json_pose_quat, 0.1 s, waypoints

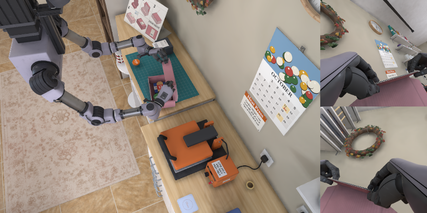R 668 -89 234, 51 77 -38, 43 16 89, 2, tips 14 37 124, 21 54 126, 5 56 125, -12 43 55, -28 40 51. L 670 94 233, 48 -78 -39, -43 18 -89, 2, tips 14 -39 125, 21 -55 125, 5 -57 126, -12 -43 55, -28 -41 51. Base. Camera 481 -1073 1497, 7 55 -83, 99 -16 -3
{"right": {"position": [0.668, -0.089, 0.234], "rotation": [0.086, 0.343, 0.758, 0.548], "gripper": 0.002, "thumb": [0.014, 0.037, 0.124], "index": [0.021, 0.054, 0.126], "middle": [0.005, 0.056, 0.125], "ring": [-0.012, 0.043, 0.055], "little": [-0.028, 0.040, 0.051]}, "left": {"position": [0.670, 0.094, 0.233], "rotation": [0.077, -0.334, 0.765, -0.545], "gripper": 0.002, "thumb": [0.014, -0.039, 0.125], "index": [0.021, -0.055, 0.125], "middle": [0.005, -0.057, 0.126], "ring": [-0.012, -0.043, 0.055], "little": [-0.028, -0.041, 0.051]}, "base": [0.000, 0.000, 0.000]}

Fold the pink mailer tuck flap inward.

{"right": {"position": [0.646, -0.090, 0.217], "rotation": [0.087, 0.338, 0.769, 0.536], "gripper": 0.005, "thumb": [0.014, 0.035, 0.123], "index": [0.021, 0.057, 0.125], "middle": [0.005, 0.056, 0.124], "ring": [-0.012, 0.042, 0.056], "little": [-0.027, 0.039, 0.051]}, "left": {"position": [0.648, 0.097, 0.214], "rotation": [0.074, -0.325, 0.783, -0.525], "gripper": 0.004, "thumb": [0.014, -0.037, 0.124], "index": [0.021, -0.058, 0.124], "middle": [0.005, -0.057, 0.125], "ring": [-0.012, -0.042, 0.056], "little": [-0.027, -0.040, 0.051]}}
